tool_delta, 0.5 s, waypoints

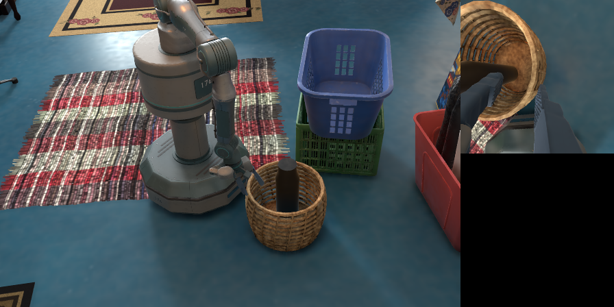R -44 1390 1359, 24 97 -1, -90 22 -38, 60. Camera 1694, -5 66 75, 100 8 0

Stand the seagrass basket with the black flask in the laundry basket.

R489520609500500500500
